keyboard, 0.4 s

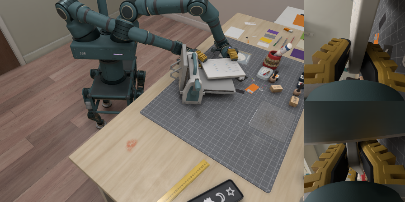R 282 688 939, 67 0 -74, -1 100 -1, 10. L 447 689 949, 11 -1 -99, 0 100 -1, 10. Camera 769, 0 73 69, 100 0 0

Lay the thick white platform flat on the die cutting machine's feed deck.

R> z20 L> x6
